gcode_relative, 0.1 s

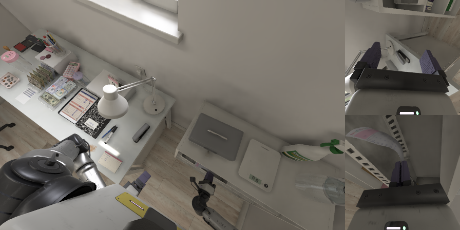R 264 -199 793, 94 -4 -35, 33 -25 91, 2. L 79 116 934, 81 -16 -57, -56 11 -82, 94. Base. Camera 209 27 1634, 32 17 -93, 48 -88 0

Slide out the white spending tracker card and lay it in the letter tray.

T1 G91 G1 X12.9 Y-0.1 Z-6.9 A-1.3 B1.5 C0.2 S0.0
